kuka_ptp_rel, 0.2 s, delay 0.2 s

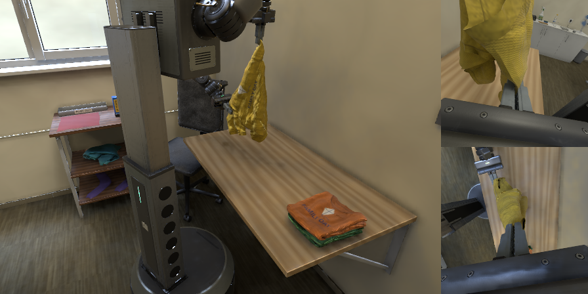R joints 138 20 -118 123 -52 30 -61, 422 -118 584, 2 9 -100, 97 -26 0, 4. L joints 57 31 -108 93 -9 27 -139, 375 -6 248, -24 -92 -31, -97 26 0, 3. Torso joints 940. Base. Camera -594 -906 723, 62 64 -45, 71 -71 -1

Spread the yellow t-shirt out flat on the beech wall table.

R: PTP_REL {A1 -0.17, A2 3.04, A3 -0.75, A4 1.24, A5 0.41, A6 -1.42, A7 -2.31}
R: GRIP(5.5)
L: PTP_REL {A1 3.30, A2 2.77, A3 -0.53, A4 4.33, A5 -2.23, A6 -3.35, A7 2.13}
L: GRIP(0.0)
